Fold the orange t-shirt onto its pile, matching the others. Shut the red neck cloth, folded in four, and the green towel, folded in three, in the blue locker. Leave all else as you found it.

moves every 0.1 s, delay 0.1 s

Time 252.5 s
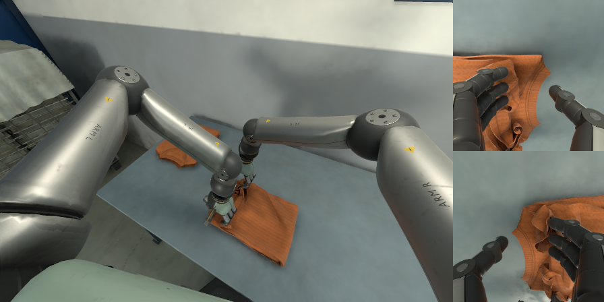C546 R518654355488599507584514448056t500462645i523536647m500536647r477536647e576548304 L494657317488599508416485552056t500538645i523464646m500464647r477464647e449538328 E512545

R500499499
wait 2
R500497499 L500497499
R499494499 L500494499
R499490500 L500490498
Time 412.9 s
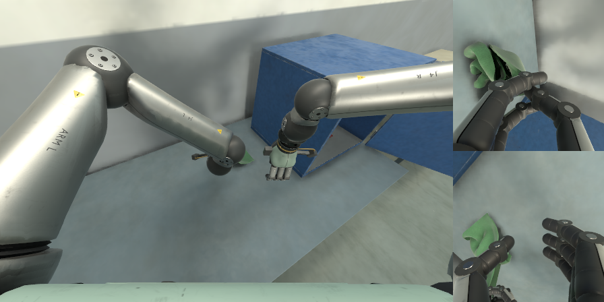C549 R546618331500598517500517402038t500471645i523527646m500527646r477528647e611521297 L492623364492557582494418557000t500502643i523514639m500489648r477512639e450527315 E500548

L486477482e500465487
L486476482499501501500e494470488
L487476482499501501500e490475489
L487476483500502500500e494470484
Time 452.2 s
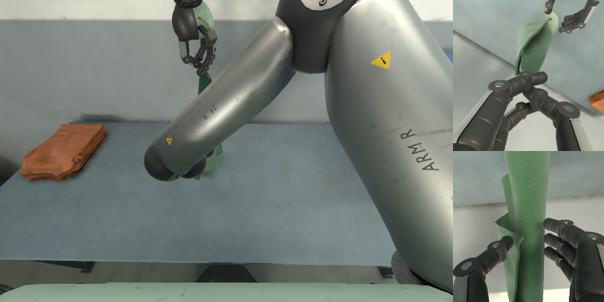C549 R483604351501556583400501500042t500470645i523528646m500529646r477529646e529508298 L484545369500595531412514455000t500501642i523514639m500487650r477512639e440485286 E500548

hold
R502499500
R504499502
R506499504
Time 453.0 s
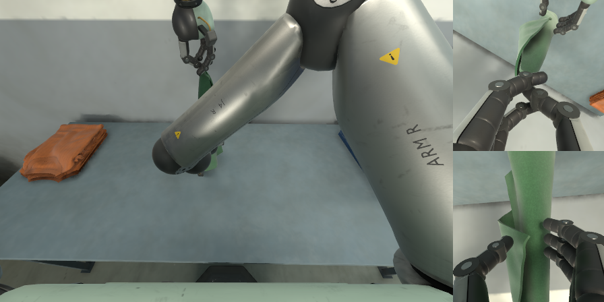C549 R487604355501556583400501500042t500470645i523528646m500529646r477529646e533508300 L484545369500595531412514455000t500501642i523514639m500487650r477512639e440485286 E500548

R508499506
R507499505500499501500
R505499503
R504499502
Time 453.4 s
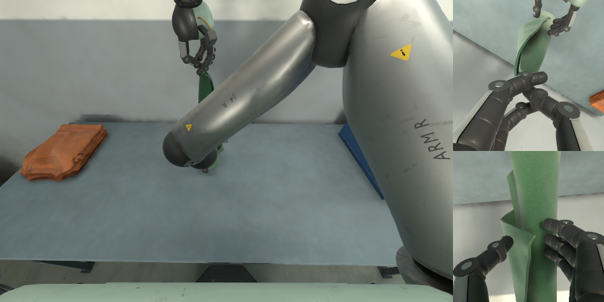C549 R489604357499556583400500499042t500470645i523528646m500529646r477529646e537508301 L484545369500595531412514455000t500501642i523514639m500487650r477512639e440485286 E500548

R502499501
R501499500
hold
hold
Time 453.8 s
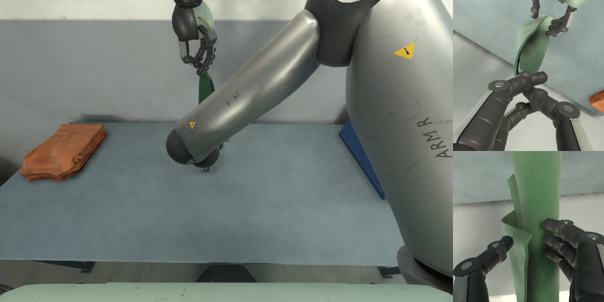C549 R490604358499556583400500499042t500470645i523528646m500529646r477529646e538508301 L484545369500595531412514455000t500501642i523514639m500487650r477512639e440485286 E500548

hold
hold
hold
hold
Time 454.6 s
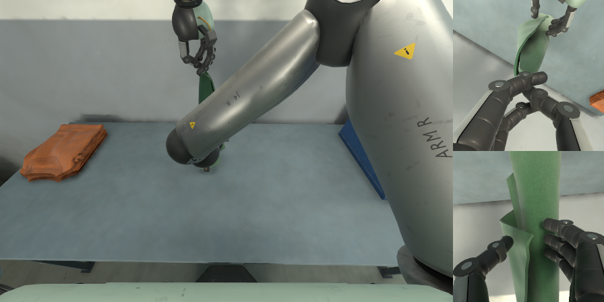C549 R490604358499556583400500499042t500470645i523528646m500529646r477529646e538508301 L484545369500595531412514455000t500501642i523514639m500487650r477512639e440485286 E500548

hold
hold
hold
hold
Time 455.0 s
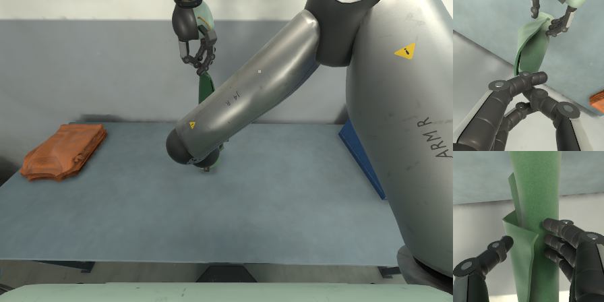C549 R490604358499556583400500499042t500470645i523528646m500529646r477529646e538508301 L484545369500595531412514455000t500501642i523514639m500487650r477512639e440485286 E500548

hold
hold
hold
hold
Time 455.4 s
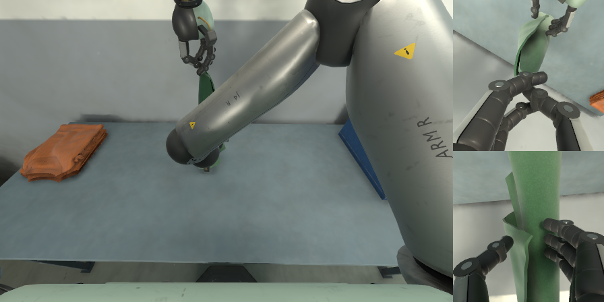C549 R490604358499556583400500499042t500470645i523528646m500529646r477529646e538508301 L484545369500595531412514455000t500501642i523514639m500487650r477512639e440485286 E500548

hold
hold
hold
hold
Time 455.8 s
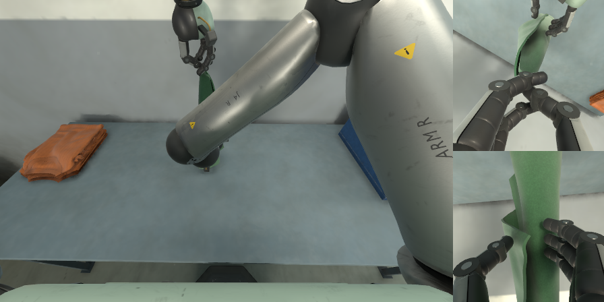C549 R490604358499556583400500499042t500470645i523528646m500529646r477529646e538508301 L484545369500595531412514455000t500501642i523514639m500487650r477512639e440485286 E500548

hold
hold
hold
hold
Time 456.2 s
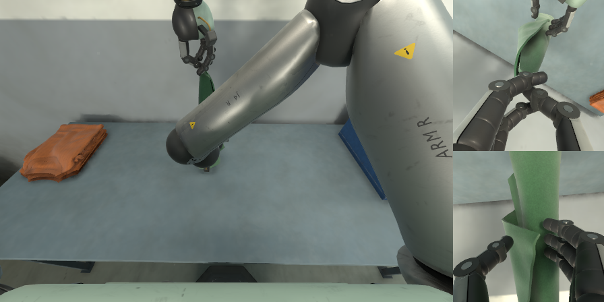C549 R490604358499556583400500499042t500470645i523528646m500529646r477529646e538508301 L484545369500595531412514455000t500501642i523514639m500487650r477512639e440485286 E500548

hold
hold
hold
hold
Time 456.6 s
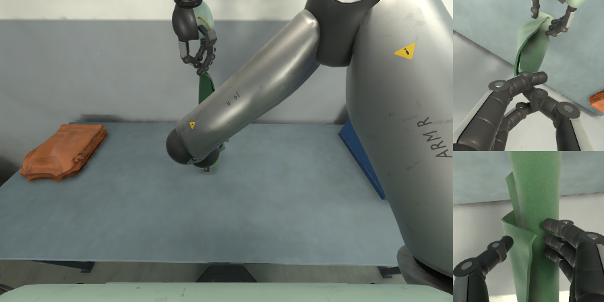C549 R490604358499556583400500499042t500470645i523528646m500529646r477529646e538508301 L484545369500595531412514455000t500501642i523514639m500487650r477512639e440485286 E500548

hold
hold
hold
R502498499t500501500i500499500m500499500r500499500
R503498500t500504500i500496500m500496500r500495500
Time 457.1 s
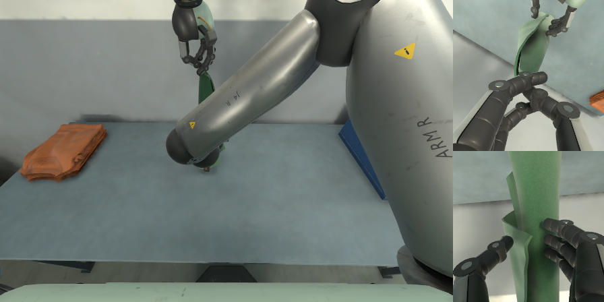C549 R490604358499556583400500499041t500470645i523528646m500529646r477529646e538508301 L484545369500595531412514455000t500501642i523514639m500487650r477512639e440485286 E500548

R503498500501501500500m500495500
R503498500t500504500i500496500r500495500
R503497500t500504500i500496500m500496500r500495500
R503497500t500504500i500496500m500496500r500495500
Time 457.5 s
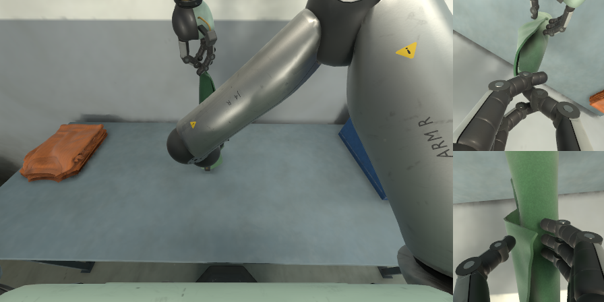C549 R491603359500555583400500500031t500474645i523523646m500523646r477522646e539507301 L484545369500595531412514455000t500501642i523514639m500487650r477512639e440485286 E500548

R502498500t500504500i500496500m500496500r500495500
Rt500504500i500496500m500496500r500495500
Rt500504500i500496500m500496500r500495500
Rt500504500i500496500m500496500r500495500
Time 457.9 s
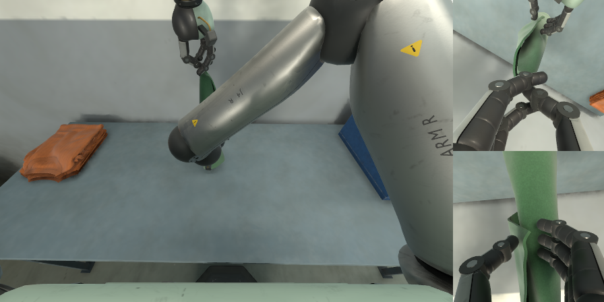C549 R491603359500555583400500500023t500478645i523519646m500519646r477517647e539507301 L484545369500595531412514455000t500501642i523514639m500487650r477512639e440485286 E500548

Rt500504500i500496500m500496500r500495500
Rt500504500i500496500m500496500r500495500
Rt500504500i500496500m500496500r500495500
Rt500504500i500496500m500496500r500495500
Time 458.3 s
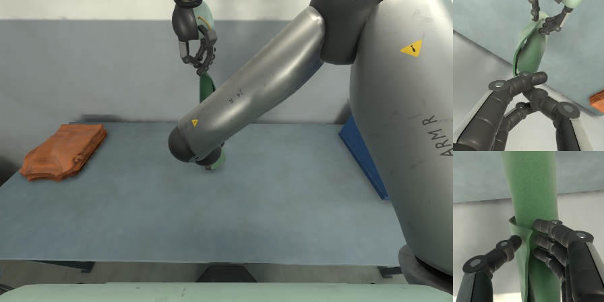C549 R491603359500555583400500500015t500482645i523515646m500515646r477512647e539507301 L484545369500595531412514455000t500501642i523514639m500487650r477512639e440485286 E500548

Rt500504500i500496500m500496500r500495500
Rt500504500i500496500m500496500r500495500
Rt500504500i500496500m500495500r500495500
Rt500504500i500496500m500495500r500495500
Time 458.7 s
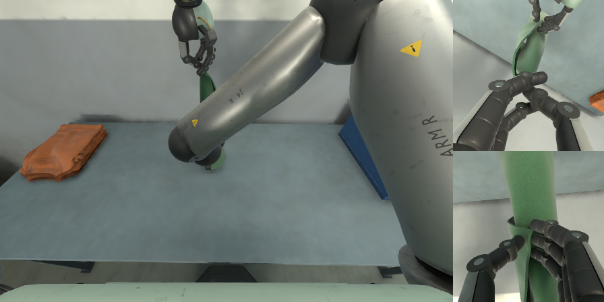C549 R491603359500555583400500500005t500487645i523510646m500510647r477506647e539507301 L484545369500595531412514455000t500501642i523514639m500487650r477512639e440485286 E500548

Rt500504500i500496500m500495500r500494500
Rt500504500i500496500m500495500
Rt500505500i500496500m500494500
Rt500506499i500496500m500493499
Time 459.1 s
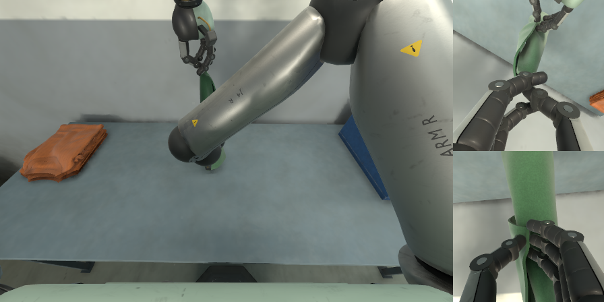C549 R491603359500555583400500500003t500488646i523506646m500508648r477502647e539507301 L484545369500595531412514455000t500501642i523514639m500487650r477512639e440485286 E500548

Rt500502499i500495500m500495498
Rt500503498i500498500
Rt500512494i500497498m500491496r500494497
Rt500523488i500492495m500485493r500489494
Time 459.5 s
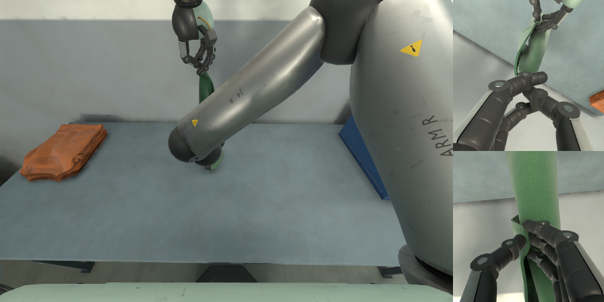C549 R491603359500555583400500500002t500488645i523501645m500508648r477499646e539507301 L484545369500595531412514455000t500501642i523514639m500487650r477512639e440485286 E500548

Rt500531482i500488493m500480491r500484492
Rr500488493
Rm500478490r500493496
Ri500498499
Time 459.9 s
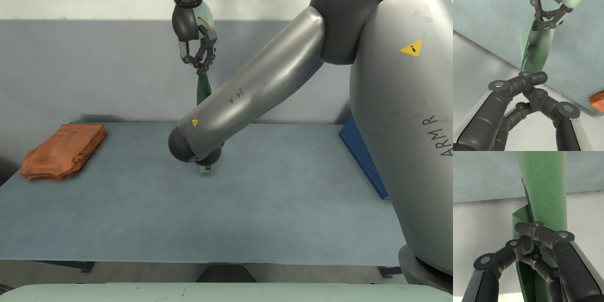C549 R491603359500555583400500500000t500497642i523491640m500513650r477490642e539507301 L484545369500595531412514455000t500501642i523514639m500487650r477512639e440485286 E500548

hold
Rt500521486
Rm500474488
hold
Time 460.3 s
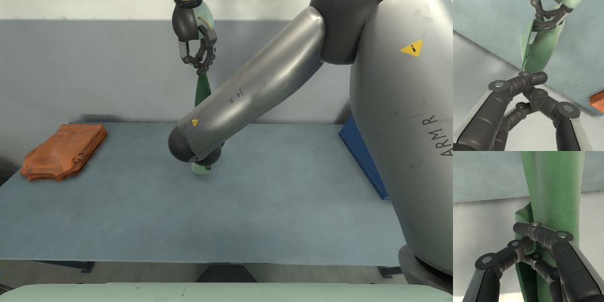C549 R491603359500555583400500500000t500498642i523490639m500513650r477491642e539507301 L484545369500595531412514455000t500501642i523514639m500487650r477512639e440485286 E500548

hold
hold
hold
hold
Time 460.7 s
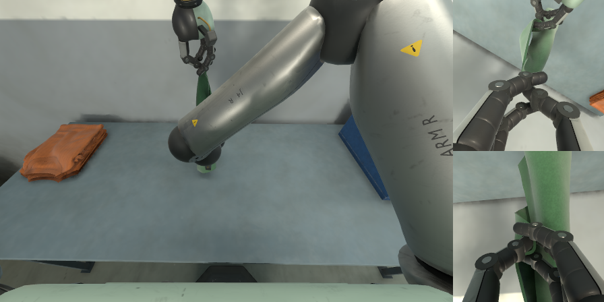C549 R491603359500555583400500500000t500498642i523490639m500513650r477491642e539507301 L484545369500595531412514455000t500501642i523514639m500487650r477512639e440485286 E500548

hold
hold
hold
hold
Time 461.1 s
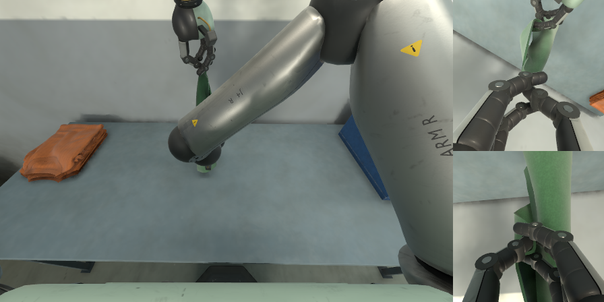C549 R491603359500555583400500500000t500498642i523490639m500513650r477491642e539507301 L484545369500595531412514455000t500501642i523514639m500487650r477512639e440485286 E500548

hold
hold
hold
hold
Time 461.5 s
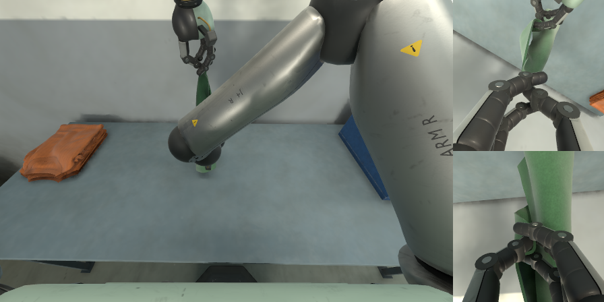C549 R491603359500555583400500500000t500498642i523490639m500513650r477491642e539507301 L484545369500595531412514455000t500501642i523514639m500487650r477512639e440485286 E500548

hold
hold
hold
hold
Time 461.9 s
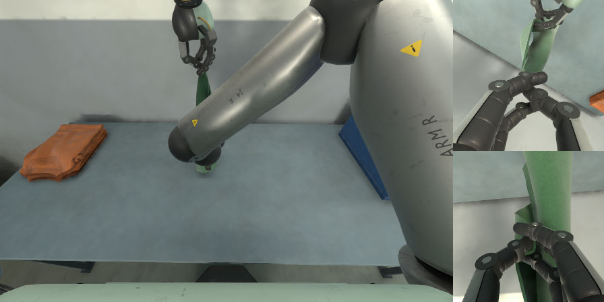C549 R491603359500555583400500500000t500498642i523490639m500513650r477491642e539507301 L484545369500595531412514455000t500501642i523514639m500487650r477512639e440485286 E500548

hold
hold
hold
hold
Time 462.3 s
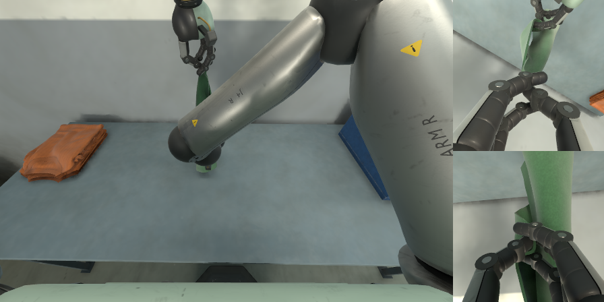C549 R491603359500555583400500500000t500498642i523490639m500513650r477491642e539507301 L484545369500595531412514455000t500501642i523514639m500487650r477512639e440485286 E500548

hold
hold
hold
hold
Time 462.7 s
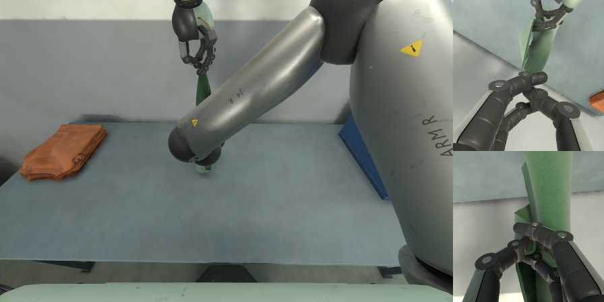C549 R491603359500555583400500500000t500498642i523490639m500513650r477491642e539507301 L484545369500595531412514455000t500501642i523514639m500487650r477512639e440485286 E500548

hold
hold
hold
R503498496499499499500 L500499497500502501500
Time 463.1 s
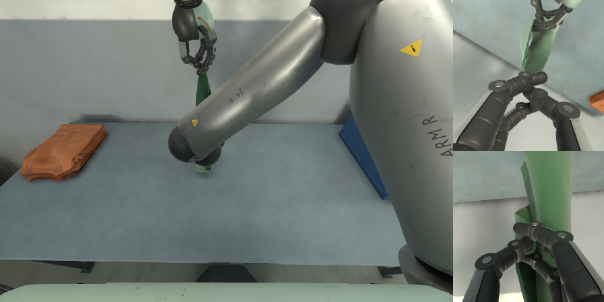C549 R492603359500556583400500500000t500498642i523490639m500513650r477491642e539507301 L484545369500595531411514456000t500501642i523514639m500487650r477512639e440485286 E500548

R505496492499497498500 L500498495500504501500
R507494488498495497500e510490496 L500497493500507502500
R509493485497494496500 L500496491501510503500
R511490483497493495500 L499496489501512503500
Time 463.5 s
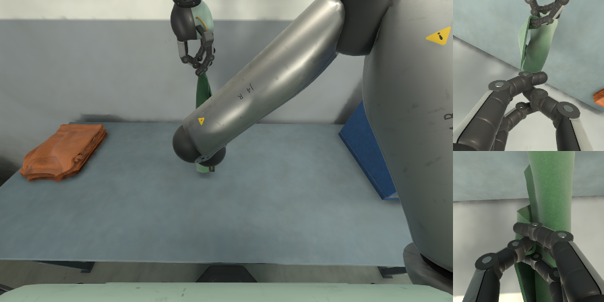C549 R495601354497559581400506492000t500498642i523490639m500513650r477490642e543503300 L484545367500595531406511467000t500501642i523514639m500487650r477512639e439484284 E500548

R512489482496491494500 L498496489500513503500e496494493
R513489481496491493500 L498497489499513504500
R514488482496491494500 L499497489500513504500
R514488482496491494500t500519487 L499498488500514504500
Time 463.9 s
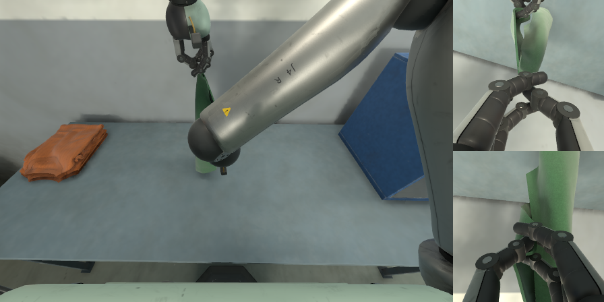C549 R500596346491564576404514478000t500499641i523490639m500514650r477488640e554496297 L483544362501595530401506486000t500501642i523514639m500487650r477512639e436481280 E500548

R514488482496491494500 L498498488500514504500
R513487482496491493500 L498498489500513504500
R514486482496491493500 L498498489499513504500
R514486484496491494500e531489487 L498498489499514504500
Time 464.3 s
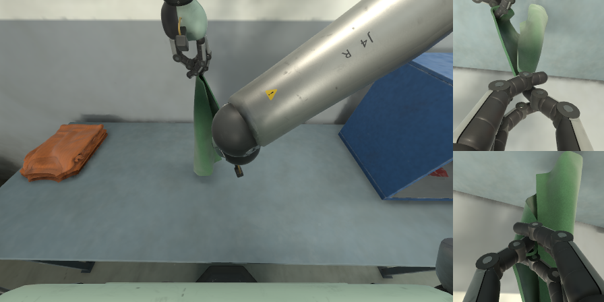C549 R506591339488569571409522464000t500500641i523490639m500514650r477487640e567491292 L482543358502596529400500507000t500500642i523514639m500487650r477512639e433480277 E500548

R514486485496491494500t500518488 L498498489500514504500
R514485486496492493500 L498499488500513504500
R514485486496491493500 L498499488500513504500
R513486487496491494500 L498499489500513504500
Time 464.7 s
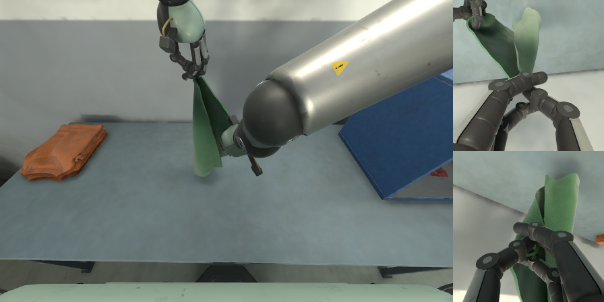C549 R512585333486575565418528450000t500500641i523490639m500514650r477486639e580487286 L481543354502596529404494527000t500500642i523514639m500487650r477512639e431478274 E500548

R514485487495491494500 L498500489500514504500e494501499
R514485489496491494500 L498500489499514504500e494502500
R513486490496491494500 L498500489499513504500
R513485492496491493500 L498500489500514504500
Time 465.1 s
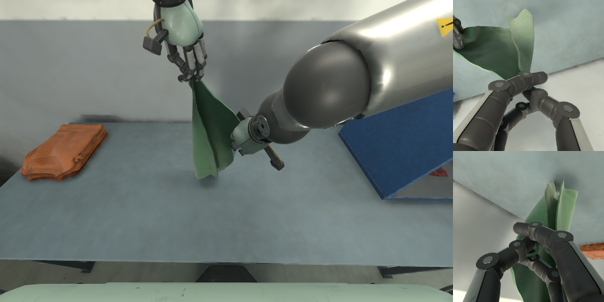C549 R518579328484580558428531438000t500500641i523490639m500514650r477486639e593486279 L480544350502596527412488547000t500500642i523514639m500487650r477512639e428478272 E500548

R513485493496491493500 L498501488500514504500
R512485493496491493500 L497502488500514504500
R512486494496492494500 L497502489500513504500e494501499
R511486496496492494500 L497502489500513504500e492503503
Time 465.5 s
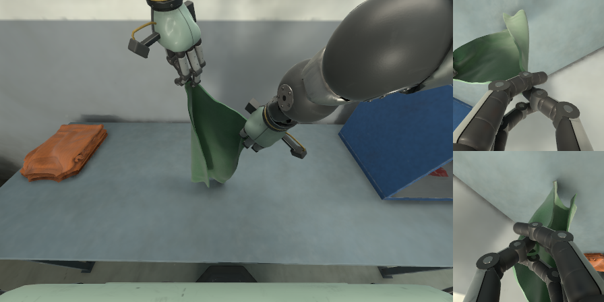C549 R524573326485585551441533427000t500500641i523490639m500514650r477486639e602487273 L479545345502596527425483564000t500500642i523514639m500487650r477512639e425478270 E500548

R511486497496491493500 L498504489499514504500
R510486498496491493500 L498504490499513504500
R510486498496491494500 L497503489500513504500
R509487499496491494500 L497503488500514504500
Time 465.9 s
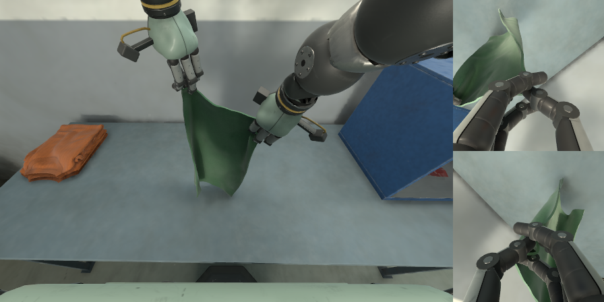C549 R528568325487589544453534418000t500501641i523490639m500514650r477486639e607488269 L478547341501597526439480576000t500500642i523514639m500487650r477512639e422478269 E500548

R508487500496491493500e503504502 L498504488500514504500
R508487501496491493500e501503504 L497505489500513504500
R507488501496492494500 L497505490500513504500e493503501
R506488502496492493500 L497505489500514504500e491505505
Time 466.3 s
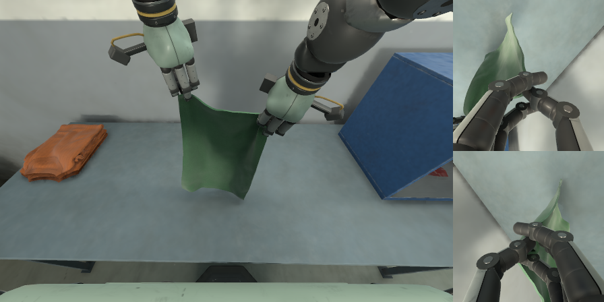C549 R532562326490593536470532410000t500501640i523490639m500514650r477486639e607488269 L477549337501597526460477588000t500500642i523514639m500487650r477512639e419478268 E500548

R504489501496491493500 L497506489499514504500
R502489501497491494500 L497505489499513504500
R503490501497491493500 L498505488500514504500
R503490501496491493500 L498505488500514503500
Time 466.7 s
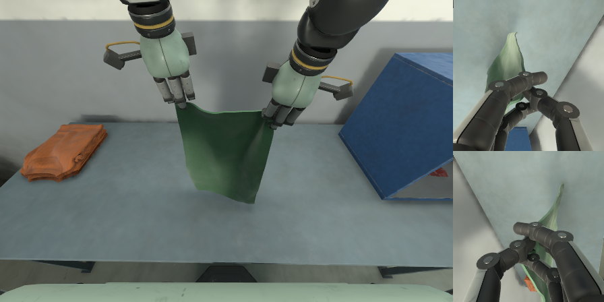C549 R533558327494595531483529406000t500501640i523490639m500514650r477486639e604485268 L477551333500597525478476594000t500500642i523514639m500487650r477512639e416479267 E500548

R502491502496491494500 L498506489500513504500
R501492502497492495500 L498505491500511503500
R501494501498494495500 L499504493500509502500
R500496501498496496500 L499503494500507502500
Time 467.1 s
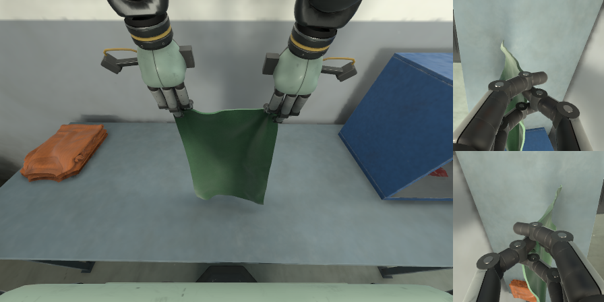C549 R534555328499597525497525403000t500501640i523490639m500514650r477486639e599483269 L476554329500597525495475597000t500500642i523514639m500487650r477512639e414479266 E500548

R500497500499498498500 L499501495500504502500
R500498499500499499500 L499500497500502501500
hold
hold
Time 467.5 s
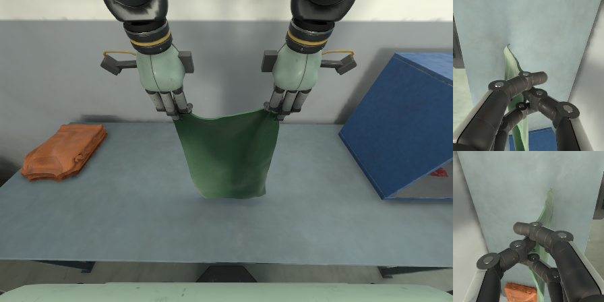C549 R534554328500597524500524403000t500501640i523490639m500514650r477486639e597482269 L476555328500597525500475597000t500500642i523514639m500487650r477512639e413479266 E500548

hold
hold
hold
hold
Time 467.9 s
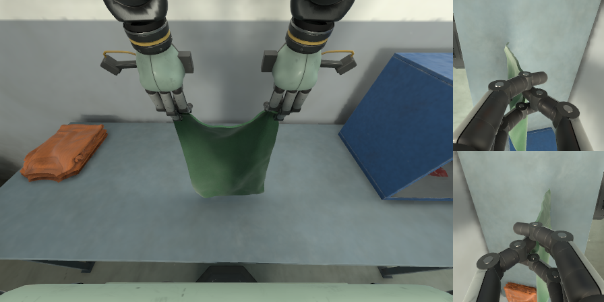C549 R534554328500597524500524403000t500501640i523490639m500514650r477486639e597482269 L476555328500597525500475597000t500500642i523514639m500487650r477512639e413479266 E500548

hold
hold
hold
hold
